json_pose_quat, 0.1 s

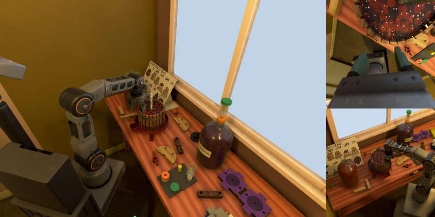R 402 -123 237, 1 0 -100, -1 -100 0, 65. Base. Camera -363 -464 874, 77 18 -61, 24 -97 2
{"arm": {"position": [0.402, -0.123, 0.237], "rotation": [0.001, -1.000, 0.005, -0.003], "gripper": 0.065}, "base": [0.000, 0.000, 0.000]}

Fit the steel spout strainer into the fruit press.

{"base": [0.000, 0.000, 0.121]}
